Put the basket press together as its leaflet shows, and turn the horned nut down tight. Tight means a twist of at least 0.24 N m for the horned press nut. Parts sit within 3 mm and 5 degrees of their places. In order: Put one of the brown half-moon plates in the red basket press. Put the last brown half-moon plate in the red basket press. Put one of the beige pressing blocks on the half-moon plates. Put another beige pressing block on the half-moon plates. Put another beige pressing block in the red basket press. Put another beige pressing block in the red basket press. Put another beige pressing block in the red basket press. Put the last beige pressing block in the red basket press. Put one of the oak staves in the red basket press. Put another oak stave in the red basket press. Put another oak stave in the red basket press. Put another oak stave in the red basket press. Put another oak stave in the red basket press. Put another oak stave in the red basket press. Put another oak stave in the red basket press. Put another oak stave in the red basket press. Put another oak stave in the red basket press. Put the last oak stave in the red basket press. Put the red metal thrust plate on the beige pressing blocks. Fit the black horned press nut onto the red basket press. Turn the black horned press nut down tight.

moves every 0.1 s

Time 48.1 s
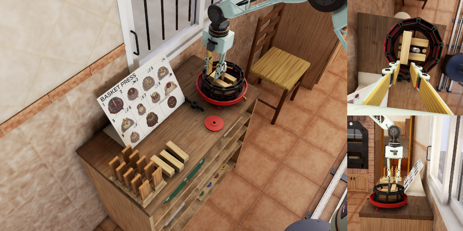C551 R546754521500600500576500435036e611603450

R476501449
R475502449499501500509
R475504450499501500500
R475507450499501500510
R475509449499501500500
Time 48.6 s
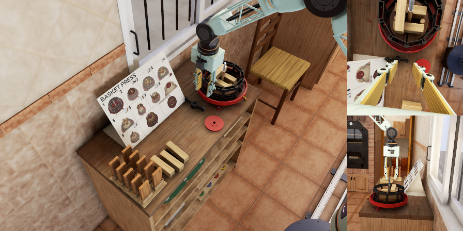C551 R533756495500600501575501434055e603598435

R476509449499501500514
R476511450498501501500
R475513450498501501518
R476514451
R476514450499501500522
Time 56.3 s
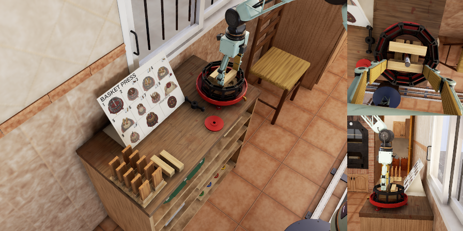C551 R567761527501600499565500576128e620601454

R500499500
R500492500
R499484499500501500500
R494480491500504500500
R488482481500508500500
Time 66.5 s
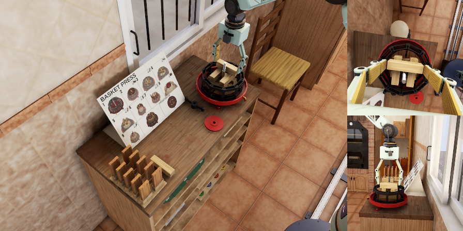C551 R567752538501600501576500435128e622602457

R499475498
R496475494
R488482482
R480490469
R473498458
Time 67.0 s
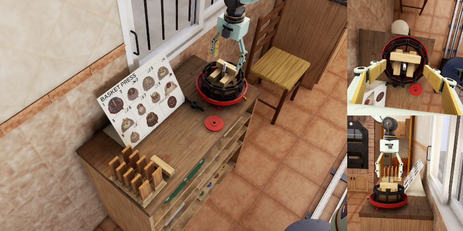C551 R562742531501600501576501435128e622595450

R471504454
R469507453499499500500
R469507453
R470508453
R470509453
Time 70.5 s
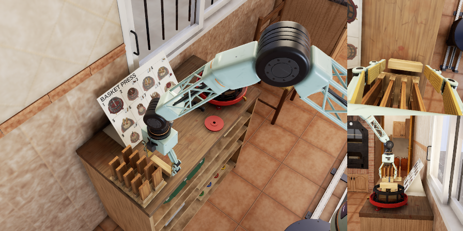C551 R484784412500600500577500436132e564615389

R501510500
R500505500
hold
R500500500500500500460
R500500500500500500460
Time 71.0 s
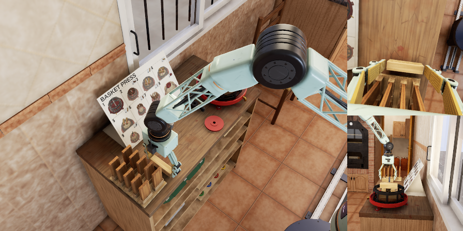C551 R485787412500600500577500436132e563617390

R500499500500500500460
hold
R500500500500500500460
R500500500500500500490
R500499500500500500490
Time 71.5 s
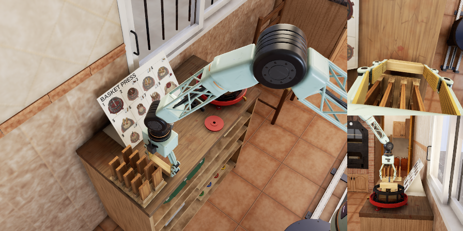C551 R485787412500600500577500436119e563617390

R500492501500500500490
R502483504
R509474513
R516470524
R522473535
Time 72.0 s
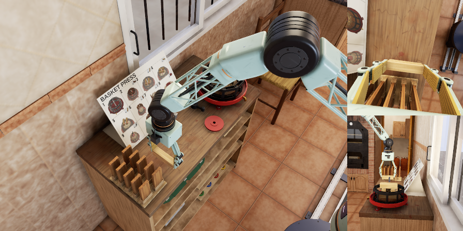C551 R489776419499600501577501436119e568610392

R526479542
R528485545
R528485545
R528485545
R528486545
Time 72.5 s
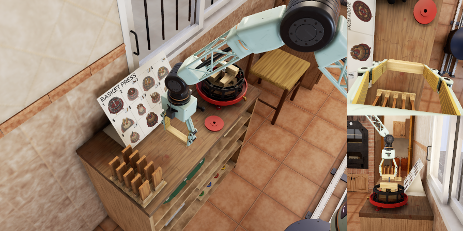C551 R504768443499600499577500436119e580601405

R528486545
R528486545
R528487545
R528486545
R528486545
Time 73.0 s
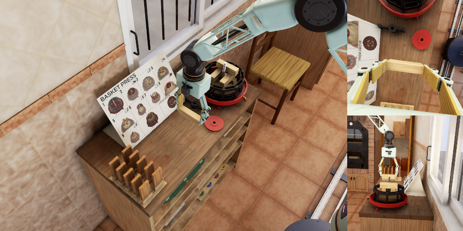C551 R519760466499600499577500436119e591597418

R528487545
R528488546
R528489546
R528488546
R529489545
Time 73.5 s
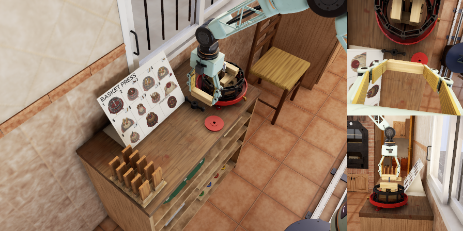C551 R534754490499600499577500436119e602595430

R529489545
R528490546
R528490546
R529492545
R528493545501501500500
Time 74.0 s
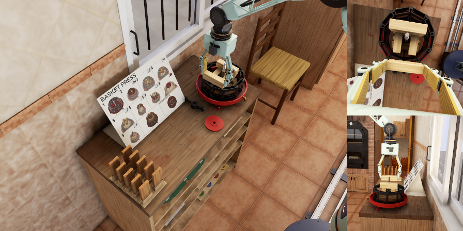C551 R549749514500600499577500436119e613595442

R527496543
R520501532
R512505519
R505505508
hold
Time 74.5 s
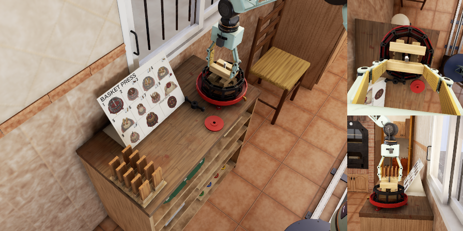C551 R557750526499600500576500435119e618599450

R500500499501500499500
R499499499
hold
hold
hold
R500504499501500500500
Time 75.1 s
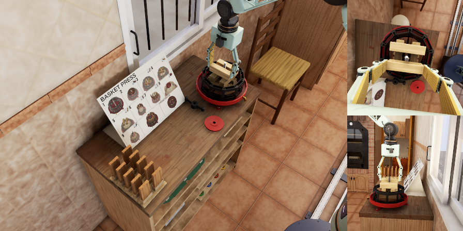C551 R557750526500600500576500435119e618599450

R500508499501500499500
R500510499501500499500
R500508500
R500505500
hold
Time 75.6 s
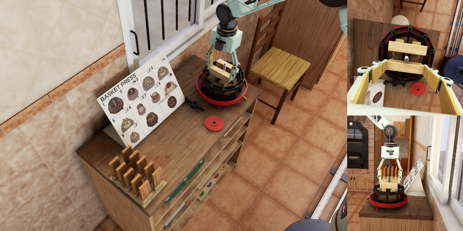C551 R557754526501600501576500435119e616600450

hold
hold
R501500500500500500510
R500500500500500500509
hold
hold
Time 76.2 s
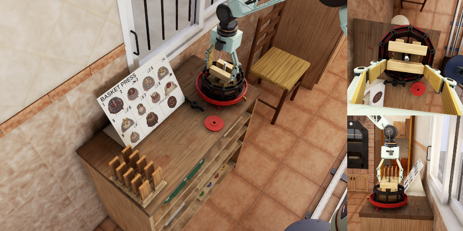C551 R557754526501600501576500435128e616600450

R500496500
R501487500
R500476499
R498467498
R491467490500500500493
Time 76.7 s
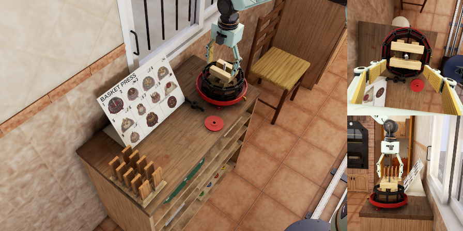C551 R556743525500600502576501435128e618596448

R482474478
R472484467499500500485
R466491461
R464497459499500499492
R463501458
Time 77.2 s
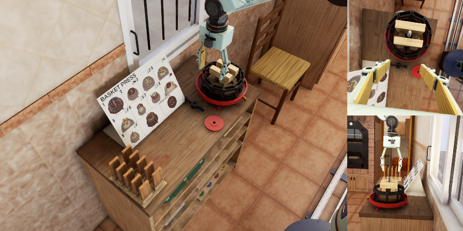C551 R540737507501600501576500435105e613591436

R463504457499499501493
R464504457
R464504458499500501492
R464504458
R464505458499500501492
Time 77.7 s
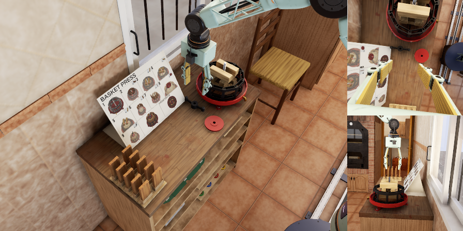C551 R521739485501600501576500435087e601591425

R464504458
R463505458499499501492
R464505458
R464505458499500501492
R464504458
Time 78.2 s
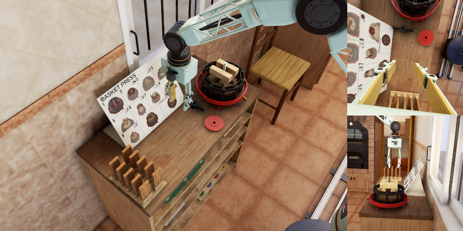C551 R502741463501600501577500436066e590595413

R464504458499500501492
R464505458
R464505458499499501492
R463505458
R463505458499500501493
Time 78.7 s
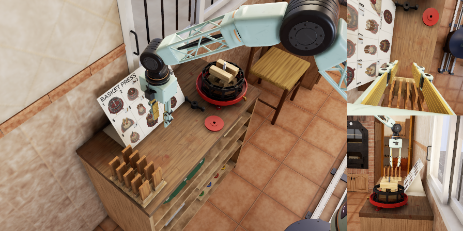C551 R483744440501600501577500436046e578601402

R464505458
R464505458499500502492
R464506458
R464508459499500501492
R465510459
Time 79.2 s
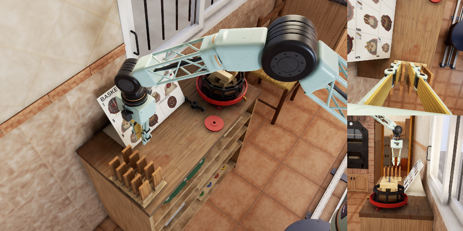C551 R464747419501600500577499436026e567611390

R470511465
R480511476500499502500
R490509488
R496505497
R499500500499500501497
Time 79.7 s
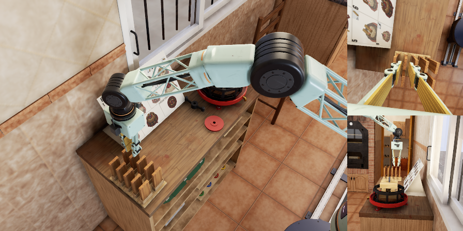C551 R456751410501600501578500437026e560619384

hold
R501500500
hold
hold
hold
R499509500
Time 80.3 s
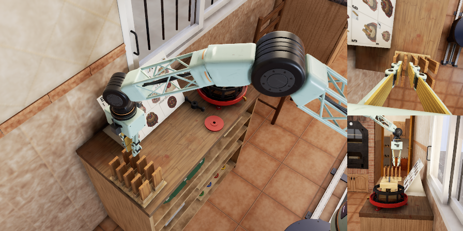C551 R456751410500600500578500437023e561618384

R499519500
R499526500
R500523500
R500513500
R500505500
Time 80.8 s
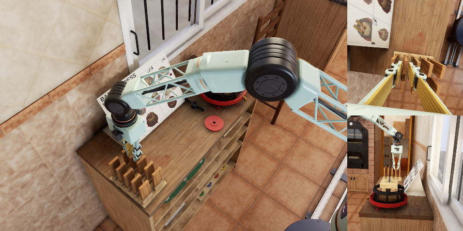C551 R456761410501600500578499437023e558623385

hold
R500499500500499501477
R500500500
R501499500500500500500
R500500500
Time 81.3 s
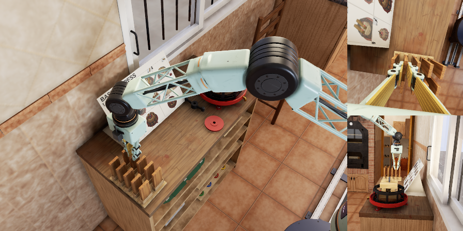C551 R456761410500600500578500437011e558623385

hold
hold
R500499500
R500491500
R500480500
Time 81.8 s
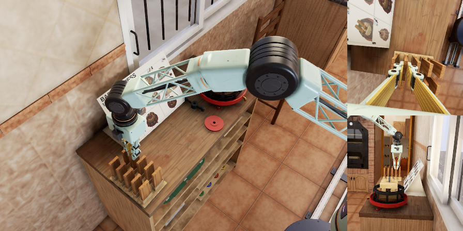C551 R456759410500600500578500437011e559622385

R501467500
R502459502500499500500
R509457511500496499500
R517459522500492499500
R525467533499489499500
